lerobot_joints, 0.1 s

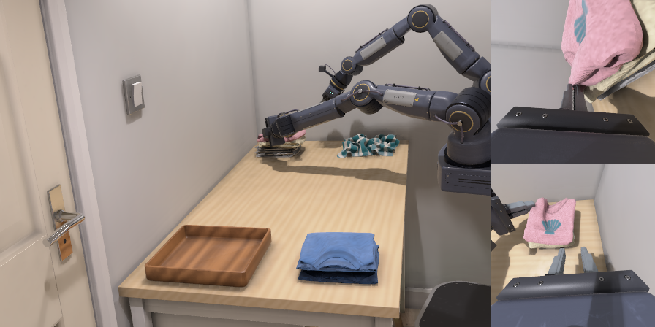R joints -23 48 -29 78 18 19 -27, 702 -152 159, 63 11 -77, 24 -97 5, 30. L joints -12 91 -52 27 -64 -40 -7, 849 14 91, 73 -60 -34, -27 21 -94, 2. Torso joints 482. Base. Camera -239 1929 634, 51 -81 -28, -86 -51 -8
{"right_j1.pos": -22.7, "right_j2.pos": 48.3, "right_j3.pos": -28.6, "right_j4.pos": 78.4, "right_j5.pos": 17.7, "right_j6.pos": 18.8, "right_j7.pos": -26.7, "right_grip.pos": 27, "left_j1.pos": -12.4, "left_j2.pos": 90.7, "left_j3.pos": -51.6, "left_j4.pos": 27.3, "left_j5.pos": -63.8, "left_j6.pos": -39.9, "left_j7.pos": -6.8, "left_grip.pos": 2, "t1.pos": 481.7, "forward.pos": 0.0, "left.pos": 0.0, "turn_left.pos": 0.0}

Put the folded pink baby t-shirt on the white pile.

{"right_j1.pos": -22.7, "right_j2.pos": 48.3, "right_j3.pos": -28.6, "right_j4.pos": 78.4, "right_j5.pos": 17.7, "right_j6.pos": 18.8, "right_j7.pos": -26.7, "right_grip.pos": 27, "left_j1.pos": -13.1, "left_j2.pos": 89.4, "left_j3.pos": -51.5, "left_j4.pos": 29.7, "left_j5.pos": -63.5, "left_j6.pos": -40.7, "left_j7.pos": -7.8, "left_grip.pos": 1, "t1.pos": 481.7, "forward.pos": 0.0, "left.pos": -0.1, "turn_left.pos": 0.0}
